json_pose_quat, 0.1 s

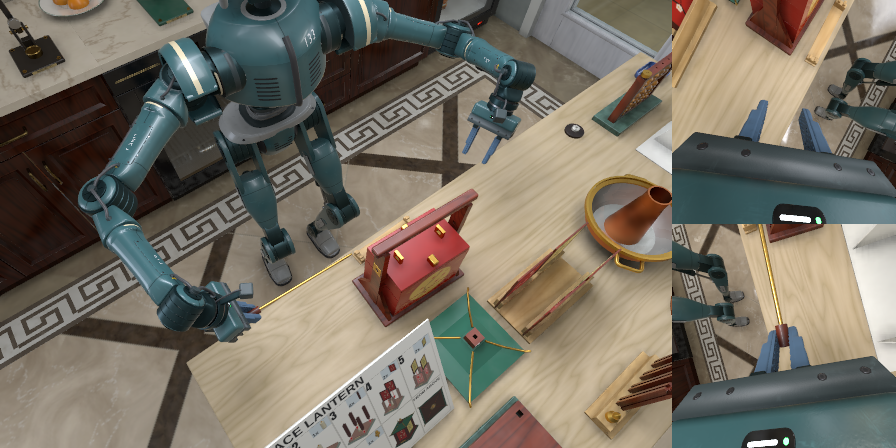R 525 -344 181, -1 47 -88, 100 0 -1, 14. L 467 335 199, 16 -43 -89, -94 -34 0, 45. Base. Camera 887 -358 1064, -44 27 -86, 54 84 -1
{"right": {"position": [0.525, -0.344, 0.181], "rotation": [0.175, -0.685, -0.686, -0.170], "gripper": 0.014}, "left": {"position": [0.467, 0.335, 0.199], "rotation": [0.133, 0.796, -0.558, 0.191], "gripper": 0.045}, "base": [0.000, 0.000, 0.000]}

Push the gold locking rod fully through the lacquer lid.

{"right": {"position": [0.562, -0.350, 0.189], "rotation": [0.173, -0.686, -0.687, -0.168], "gripper": 0.000}}
